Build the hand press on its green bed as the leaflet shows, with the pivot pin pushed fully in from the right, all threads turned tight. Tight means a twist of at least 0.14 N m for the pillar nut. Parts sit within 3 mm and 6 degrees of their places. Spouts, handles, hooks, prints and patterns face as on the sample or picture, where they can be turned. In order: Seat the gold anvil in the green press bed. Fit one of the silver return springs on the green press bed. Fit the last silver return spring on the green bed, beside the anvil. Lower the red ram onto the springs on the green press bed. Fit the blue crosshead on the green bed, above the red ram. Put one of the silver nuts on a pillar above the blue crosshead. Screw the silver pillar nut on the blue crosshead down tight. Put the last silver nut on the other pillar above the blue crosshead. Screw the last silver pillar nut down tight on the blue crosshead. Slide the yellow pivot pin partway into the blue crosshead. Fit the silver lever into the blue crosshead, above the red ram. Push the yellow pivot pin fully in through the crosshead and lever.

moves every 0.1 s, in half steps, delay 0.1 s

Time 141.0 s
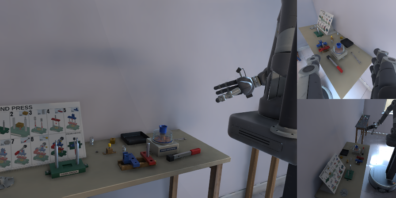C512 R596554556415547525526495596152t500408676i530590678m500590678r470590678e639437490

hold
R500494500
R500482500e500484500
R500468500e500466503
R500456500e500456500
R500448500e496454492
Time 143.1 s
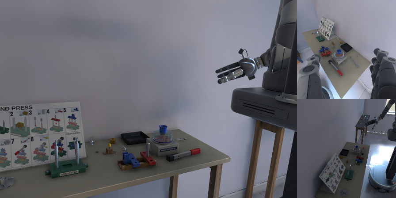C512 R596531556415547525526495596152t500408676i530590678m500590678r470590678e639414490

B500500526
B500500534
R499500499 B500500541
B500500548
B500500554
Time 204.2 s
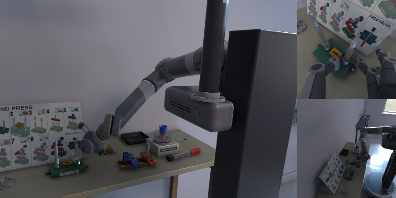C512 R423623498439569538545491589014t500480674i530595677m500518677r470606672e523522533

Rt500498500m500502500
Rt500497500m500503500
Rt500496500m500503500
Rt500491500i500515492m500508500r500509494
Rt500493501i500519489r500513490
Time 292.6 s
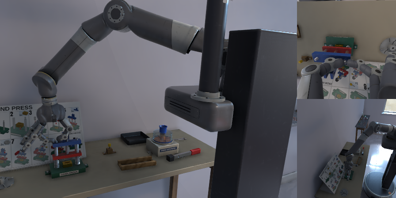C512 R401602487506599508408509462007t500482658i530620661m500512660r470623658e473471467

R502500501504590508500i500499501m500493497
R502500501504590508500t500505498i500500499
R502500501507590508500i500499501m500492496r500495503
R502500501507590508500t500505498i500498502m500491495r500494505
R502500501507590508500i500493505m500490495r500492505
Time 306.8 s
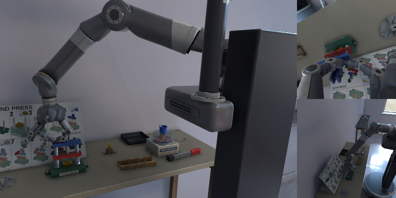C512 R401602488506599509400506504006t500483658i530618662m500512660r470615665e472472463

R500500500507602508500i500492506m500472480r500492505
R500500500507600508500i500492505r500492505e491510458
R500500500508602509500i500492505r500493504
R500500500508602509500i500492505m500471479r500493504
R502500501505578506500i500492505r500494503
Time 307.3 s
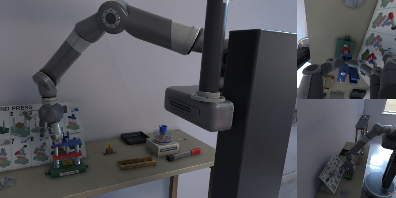C512 R401602488506599508447496585006t500484658i530607670m500513661r470605672e470473454

R504502501502538504500i500492504m500470478r500495503
hold
R502502501m500470477r500496501
Ri500496501r500499500
Ri500497501r500499500
Rt500510494i500499500m500483490
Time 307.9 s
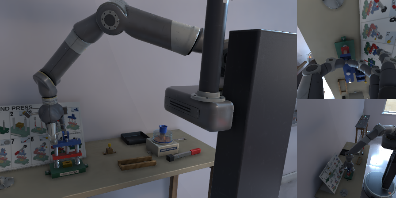C512 R401602488506599508471494596007t500483658i530595676m500513661r470598675e470474450

Rt500500501i500503499m500499500r500501500
R502502501500480497500t500498500m500501500
R503502500496444495500t500497500m500503500
R503502500495418494500t500496499m500505500
R500500500493412492500i500507496m500506500r500507496
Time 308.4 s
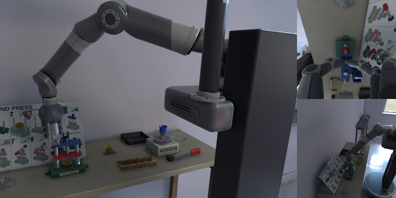C512 R402602488506599508446496584010t500482659i530598675m500515661r470599675e470473452

R497498500495412494500i500515491m500504499r500515491
R497498498495412494500i500516490m500501499r500516490
R500500497495432494500i500515490r500515489
R500500500498468496500t500501500i500512492r500513490
Ri500509493r500510492
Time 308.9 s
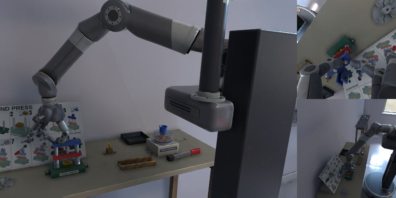C512 R401602488506599508404504526016t500479658i530615664m500519661r470616664e471472460

Ri500507495
Rr500502498
Ri500505496
R502500501r500501499
R502500504i500502498
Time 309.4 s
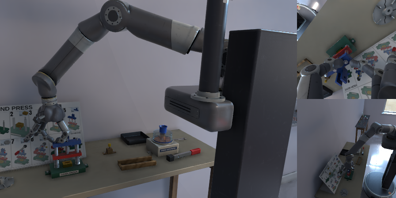C512 R401602488506599508403504526015t500480658i530623658m500519661r470624658e471472460

hold
hold
hold
R501500498497462498500t500504500m500495500
R501500498495424494500t500505500
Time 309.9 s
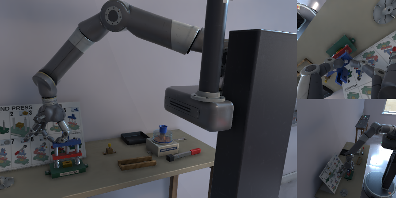C512 R401602488506599508403504522015t500480658i530624657m500519660r470625657e471472460

R500498500495414494500m500494500
R500498500495420494500t500504500m500494500
R498500499498450496500t500499500m500494500
Rt500502498m500494497r500499501
R501502498500498500500t500509493i500495504m500485489r500494505
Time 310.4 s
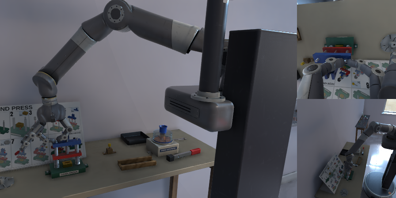C512 R401602488506599509409509459006t500483659i530624657m500512661r470625657e473471466

R502502501t500517489i500493506m500476482r500493506
Rt500519488i500493506m500473480r500493506
R502500501500502500500t500520488i500492506m500472480r500492506
Ri500492506m500471479r500492506
Ri500492506r500492506
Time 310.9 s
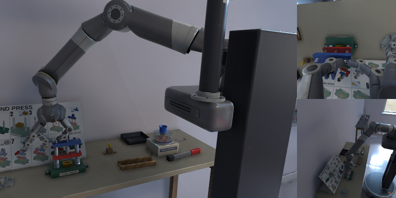C512 R401602488506599509409509460005t500484658i530615665m500512661r470615665e473471466

Rt500519487i500492505r500492505
Ri500492505r500492505
Ri500493504r500493504
R500502500500504500500i500492504r500493504
R500502500499516502500
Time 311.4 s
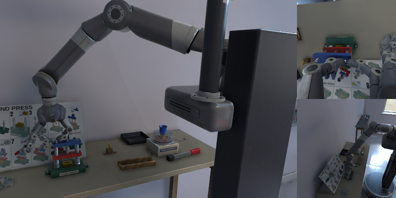C512 R401602488506599509409509461005t500484659i530604672m500512661r470604672e473471466

R500502500500528503500i500494503r500495503
R500502500503536502500i500494502r500496502
R500502500503540502500
R501502498502540504500
R500502500502540504500
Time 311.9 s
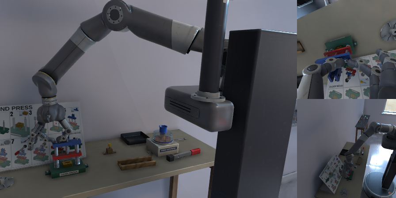C512 R401602488507599508401507489006t500483659i530594676m500512661r470598676e472472464

R500502500502542504500r500499500
R501502498502542504500
R500502497503542502500
R500504497503542502500r500498501
R500504500502540504500
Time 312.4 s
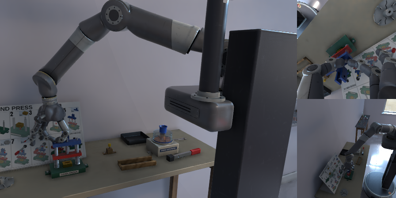C512 R401602488507599508404504526006t500483660i530594676m500513661r470596676e472472461

R500504500502536504500e496504482
R500504500503524502500
R500504500502510501500
hold
hold
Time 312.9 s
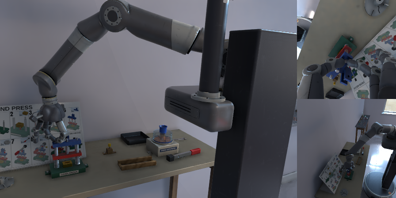C512 R402602488506599508412502547006t500483659i530594676m500512661r470594677e471472458

Rt500511493m500484490
Rt500501500m500499500
Rt500498500m500501500
Rt500497500m500503500
Rt500495500m500505500
Rt500494500i500509496m500507500r500509496
Rt500495499i500519490r500517491
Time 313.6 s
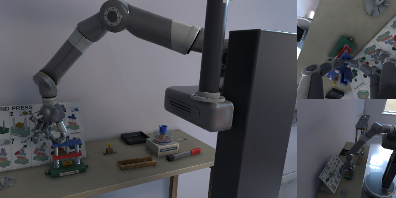C512 R402602488506599508412502547011t500481659i530594676m500515661r470594677e471472458

Ri500518490m500502499r500518489
Rt500501499i500516490r500515490
Ri500513491r500513490
Ri500510492r500512491
Rt500502500i500507494
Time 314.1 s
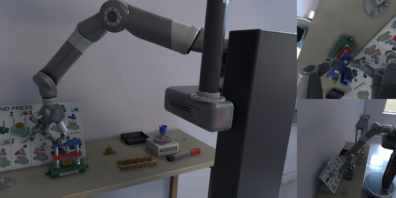C512 R401602488506599508412501547018t500477658i530617663m500519660r470616664e471472458

Rr500505496
Ri500505496
hold
hold
hold
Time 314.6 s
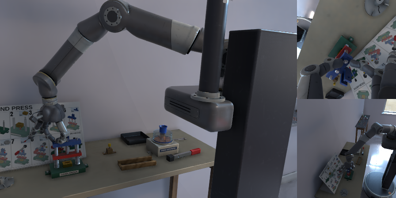C512 R401602488506599508412501547016t500479658i530623658m500519660r470625657e471472458

hold
R501498498
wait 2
R500500500
hold
R500498500t500496500m500503500
R500484500
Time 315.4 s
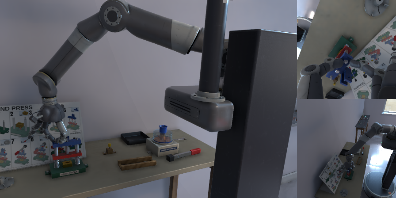C512 R401602488506599508412501547016t500479658i530625657m500519660r470625657e471472458

R500468500t500497500m500503500
R500460500
R503458502
R514456511500498500500
R526458522500496500500
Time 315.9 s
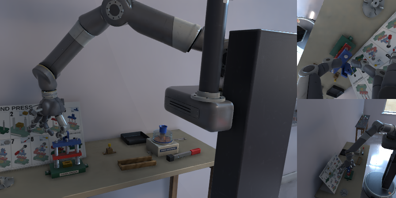C512 R402594488506599508412501547023t500476658i530625657m500522660r470625657e473467457

R551474542498490499500
R572492561498486499500
R582502571497486500500
R583502569497484500500
R582502571498484499500
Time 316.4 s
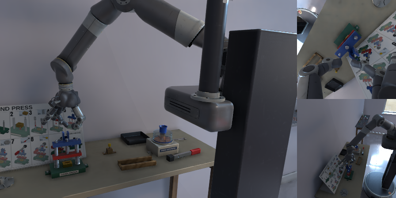C512 R416589501504600508407501538023t500476658i530625657m500522660r470625657e481454465

R582504571498484499500
R581506572499484502500
R581508575499484502500
R581510575498484499500
R577510577498484499500
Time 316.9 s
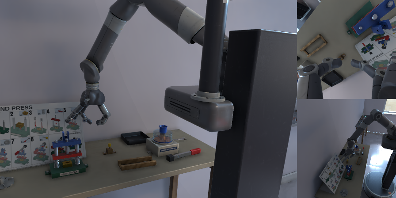C512 R439590521502600507402501522023t500476658i530625657m500522660r470625657e491446480

R575512578497484500500
R576514579497484500500
R573516579500484500500
R571518580500484500500
R568520580497484500500
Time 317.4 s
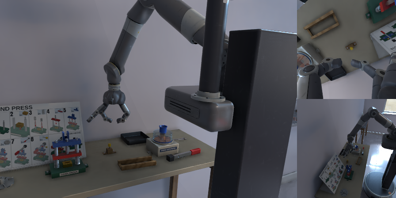C512 R460594542501600506400501506023t500476658i530625657m500522660r470625657e503446498

R570520584497484500500
R570522584498484499500e543524557
R567522582500484500500e542528554
R565524580499482502500e548530556
R568524583499482502500e551534555
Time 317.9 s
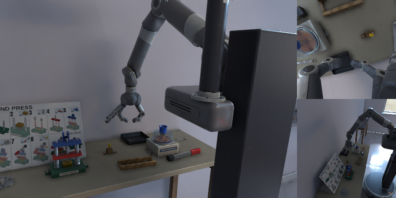C512 R479600565501600504401501490023t500476658i530625657m500522660r470625657e516452515

R569526581500484500500e552538551
R568528580500484500500e553542549
R568528580500484500500e553546546
R569528578498484499500e552550544
R570528577497484500500e550554540
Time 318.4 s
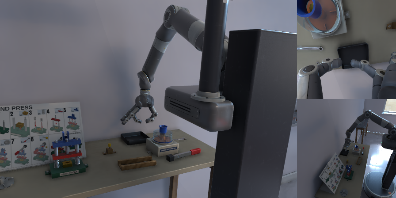C512 R498607587500600503404501473023t500476658i530625657m500522660r470625657e530464529

R571530580499484502500e550558537
R570532577500484500500e549564534
R568532576500484500500e546568529
R568532576500484500500
R566534572500486500500
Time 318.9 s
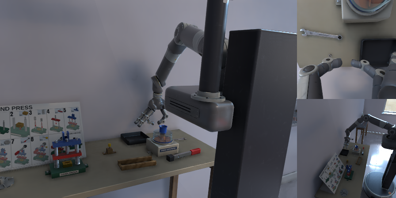C512 R517616609500600500409500458023t500476658i530625657m500522660r470625657e544481539

R551544555500488500500
R533552537501492498500
R517546517
R504536505
R499518502502500501500
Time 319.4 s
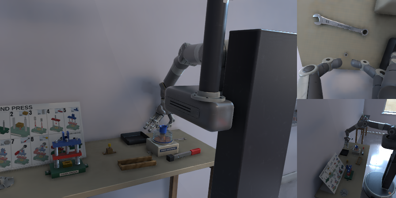C512 R529628622500600499413500450023t500476658i530625657m500522660r470625657e549505543

R498508499
hold
hold
hold
hold
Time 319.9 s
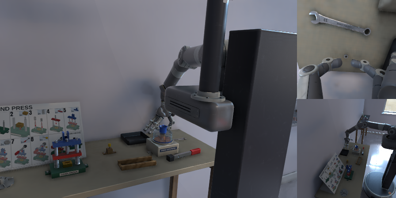C512 R529630622500600500413500450023t500476658i530625657m500522660r470625657e549506543

R498502499500504500500
R498506499500508500500
R500508500500510500500
R499506502501512498500
R500506500501512498500
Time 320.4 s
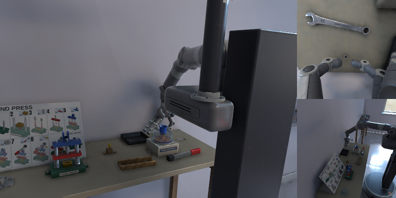C512 R529632622500600500410500456023t500476658i530625657m500522660r470625657e549507543

R500506500500512500500
R500508500500510500500
R501508498500510500500
R501512498500510500500
R500514500502508501500
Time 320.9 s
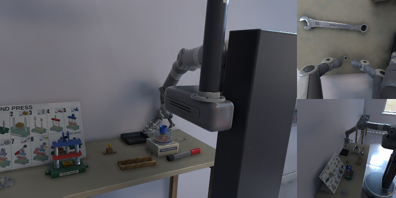C512 R529634622500600500406500466023t500476658i530625656m500522660r470625657e548509542

R500520500
R500524500
R498524499i500494506
R498522499i500491508
R498516499502500494500i500489511
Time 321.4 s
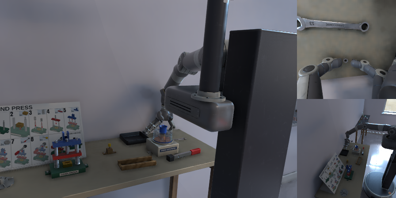C512 R529637622497600499405497468023t500476658i530633648m500522660r470625657e549513542

Ri500487512
Ri500487513
Ri500488511
R498510499i500487512
R500500500i500486513
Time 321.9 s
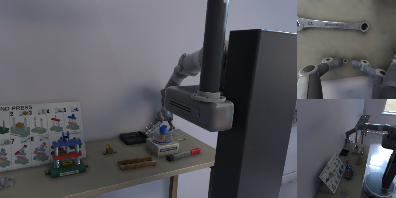C512 R529638622496600498405496468023t500476658i530632650m500522660r470625657e550515542

R502492501i500486513
R506488502504498491500
R502486501503494492500i500499501
R502486501504492495500i500510492
R501494498502490497500i500511490
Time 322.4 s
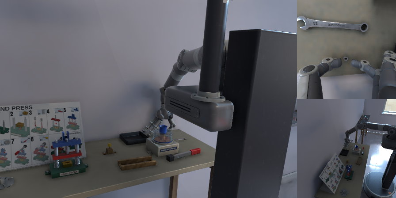C512 R529634622499600500406499465023t500476658i530615665m500522660r470625657e549510542

R502496501501488498500i500507493
R502496501500488500500i500503497
R502498501500488500500
R500498500500490500500
R500506500498492499500
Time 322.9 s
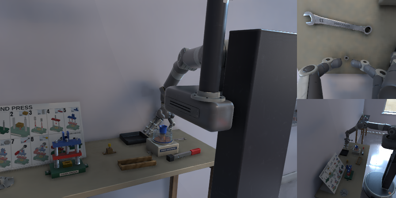C512 R529633622500600501411500455023t500476658i530625657m500522660r470625657e549508543

R500514500500494500500
R498520499
R500520500
R500518500
R499514502
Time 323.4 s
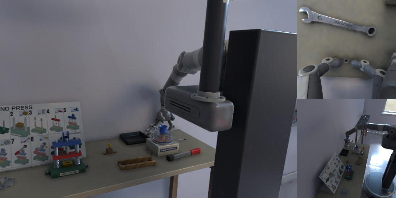C512 R529638622500600500412500452023t500476658i530625657m500522660r470625657e549512542

hold
R500506497
hold
hold
Rt500505500m500496500
hold
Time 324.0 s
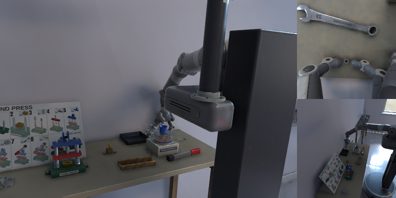C512 R529638622500600501412500452022t500476658i530625657m500522660r470625657e549514542

Rm500496500
Rt500503500m500496500
Rt500503501m500496501
Rm500496501
Rt500503501m500496501
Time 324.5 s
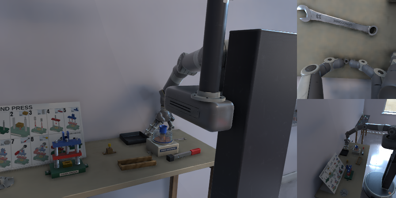C512 R529638622500600501412500452012t500481657i530625657m500516659r470625657e549514542

Rt500504500m500495500
Rt500500499m500499499
R501506498t500501499i500496504m500497498r500497502
Rt500501498i500493506m500496497r500493506
Rt500502499i500493506r500492507
Ri500492506m500496499r500492506
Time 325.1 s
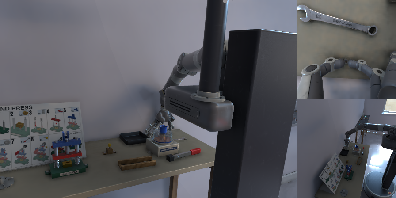C512 R529638622500600501412500452008t500483657i530622659m500514659r470622660e549514542

Ri500492506r500492506
hold
R504506501500500497500t500503499i500492506r500492506
hold
hold
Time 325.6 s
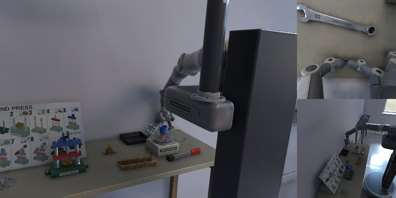C512 R529638622499600500412499452007t500483657i530618663m500513659r470617663e549515542

R504500501i500492506m500496498r500492506
R504492501
R504482501i500492505m500496498r500493505
R503474500
R498464499i500495503r500498501
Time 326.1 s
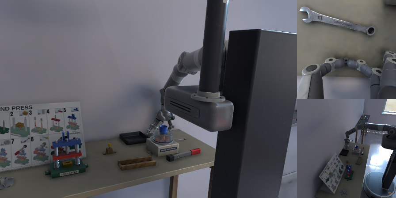C512 R530635622499600500412499452006t500483657i530608669m500513659r470609669e549510543

R497458498i500494503r500499501
R488454489500502500500
R474454471500508500500
R457454451500514500500i500497502r500502498
R442458434498518499500
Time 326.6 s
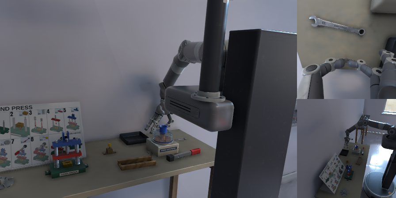C512 R527625619500600501411500455006t500483657i530602673m500513659r470608670e549496542

R435462427498520499500
R434464424498520499500
R436466425498522499500
R434466424499522502500
R434468424499520502500
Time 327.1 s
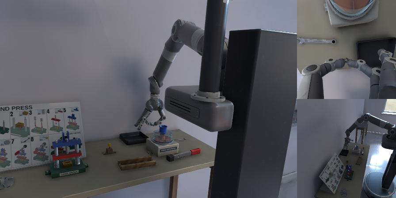C512 R510614599500600501404501472006t500483657i530600674m500513659r470605672e538474536

R434468424498520499500
R433470423498522499500
R431472422497522500500
R435472422497520500500
R436472422500520500500
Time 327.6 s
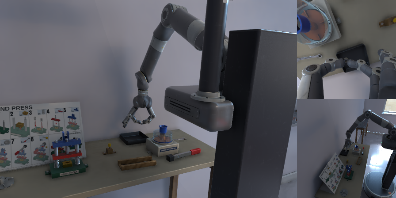C512 R491606578500600501400500493006t500483657i530600674m500513659r470605672e525460525

R434474421500520500500
R432476417498520499500
R433478418498522499500
R435478420498522499500
R437478421499520502500
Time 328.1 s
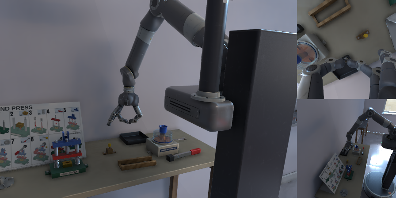C512 R471598554500600500401500516006t500483657i530600674m500513659r470605672e509449507

R435480420499520502500
R432482420500522500500
R433484418498520499500e454490434
R432484417498520499500e459492435
R431486419500522500500
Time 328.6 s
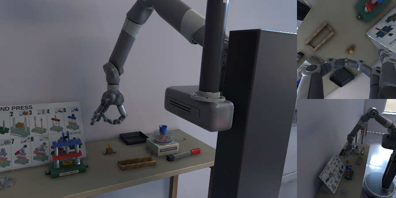C512 R454593533500600500406500533006t500483657i530600674m500513659r470605672e500446494

R431488422500522500500
R432490424500522500500
R427492424499522502500
R424494424499522502500
R432502434500520500500
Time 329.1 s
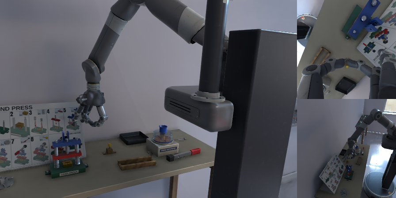C512 R435590512500600500415500553006t500483657i530600674m500513659r470605672e490446478

R442512447500516500500
R461520466500510500500
R482526487
R497524498
R500512500500500503500
